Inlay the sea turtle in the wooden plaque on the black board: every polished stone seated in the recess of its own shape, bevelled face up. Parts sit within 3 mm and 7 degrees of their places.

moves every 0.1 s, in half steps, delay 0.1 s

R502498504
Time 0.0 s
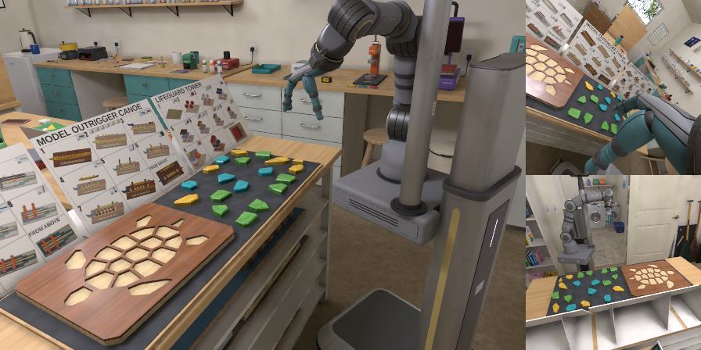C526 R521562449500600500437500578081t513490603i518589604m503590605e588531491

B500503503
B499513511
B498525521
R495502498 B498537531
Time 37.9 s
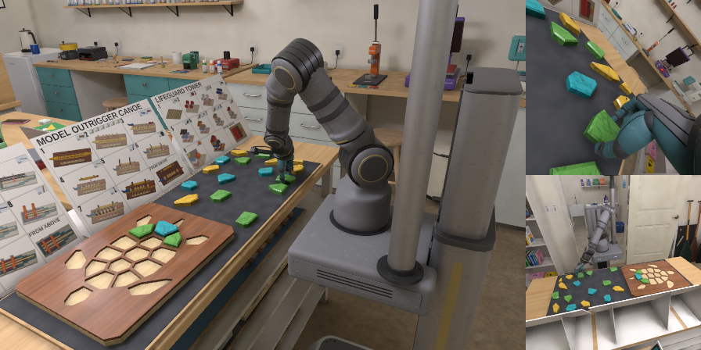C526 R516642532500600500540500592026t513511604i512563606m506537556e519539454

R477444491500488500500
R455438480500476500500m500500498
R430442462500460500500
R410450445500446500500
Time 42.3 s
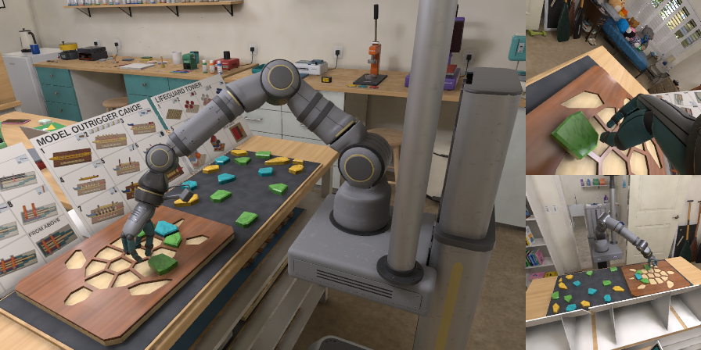C526 R431632422502600501439502421008t513525605i513554605m506537562e510551469

R541486500504510486500t500483500i500517500
R544498500504510486500
R535510502504508489500
R521518501
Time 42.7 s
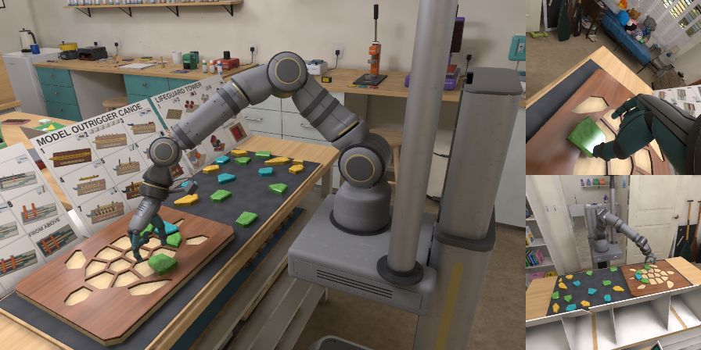C526 R437629422510599503435509424036t512507605i513573606m506537562e513546466

R510516500
hold
R501504502
hold
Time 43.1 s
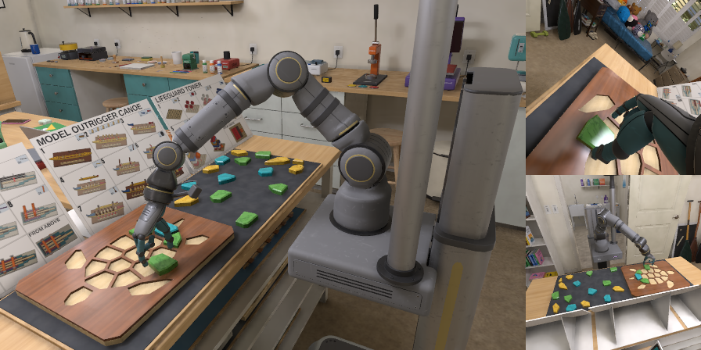C526 R439632421512599504434511425038t512505605i513574606m506537562e513546465

hold
hold
R505500503495500512500t500497500i500503500
R511506507491500523500
R512522505492500525500
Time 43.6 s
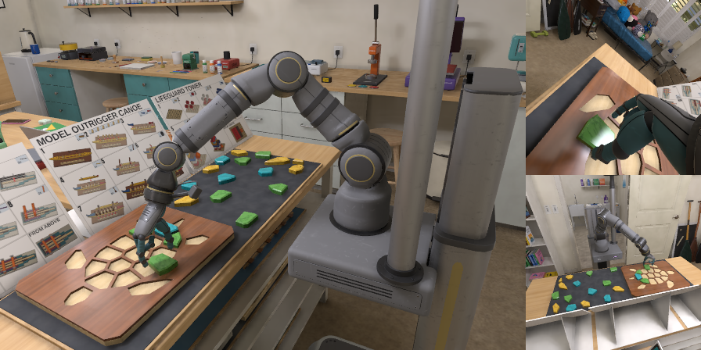C526 R439632421511599504434510425039t512505605i513574606m506537562e513546466

R509538505
R504536502
hold
hold
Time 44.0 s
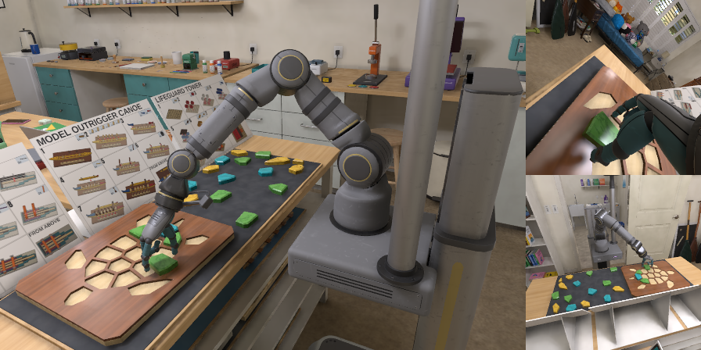C526 R440637422500600500434500425042t512502605i513576606m506537562e515546470

hold
hold
Ri500498500
Rt500503500i500496500
hold
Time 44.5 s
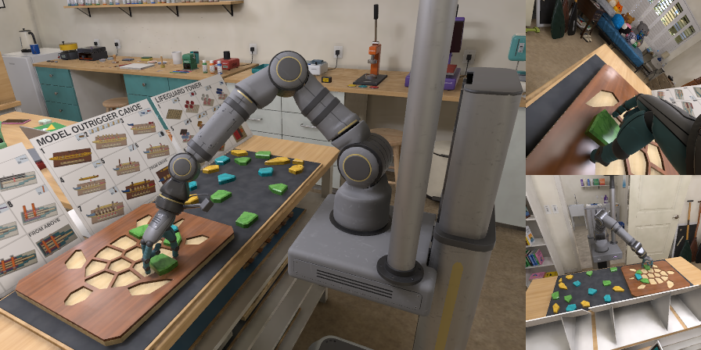C526 R440638422500600500434500425041t512503605i513574606m506537562e514547471

Ri500496500
Rt500502500i500496500
Rt500502500i500496500
Rt500502500i499496500
Rt501502500i500496500
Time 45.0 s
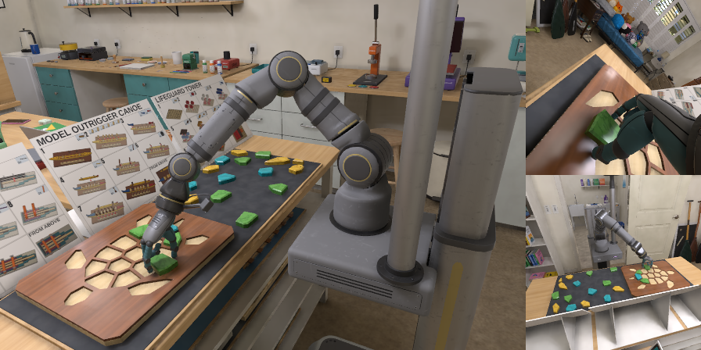C526 R440638422500600500434500425035t512506605i513570606m506537562e514547471

Rt500503500i500495500
Ri500495500
Rt500503500i500500499
Rt500503500i500501500
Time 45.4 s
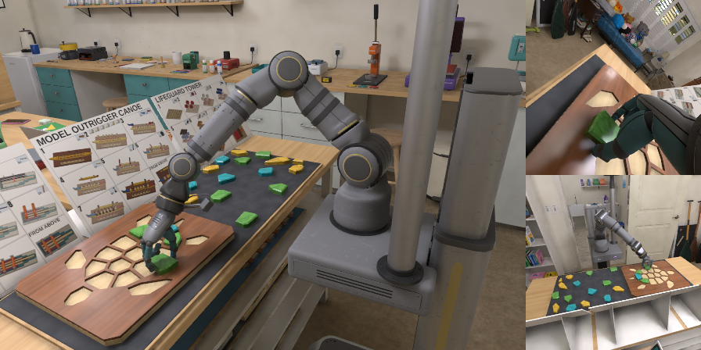C526 R440638422500600500434500425030t513508605i513565606m506537562e514547471

Rt500504500
Rt500502500i500496500
Rt500507499i501490499m500499498
Rt501512498i502485497m500500497
Rt501513498
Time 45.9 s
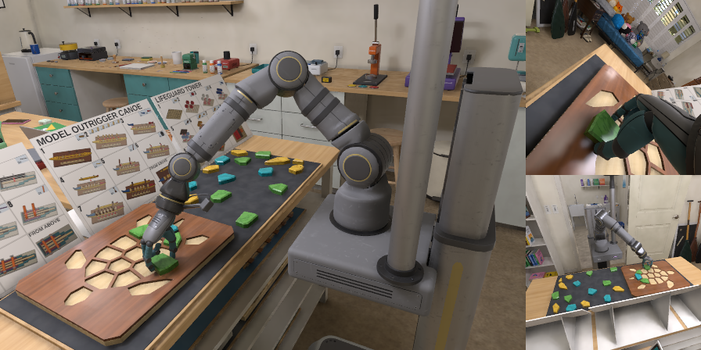C526 R440638422500600500434500425027t513511605i513564605m506537562e514547471

Rt501515498i501485497m500500497
hold
Rm500500497
hold
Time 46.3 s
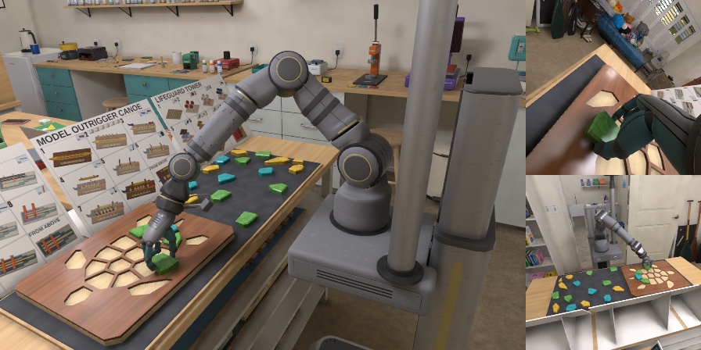C526 R440638422500600500434500425026t513511605i512562605m506537557e514547471

hold
R498480501m500500498
R496460501
R480446501500496500500
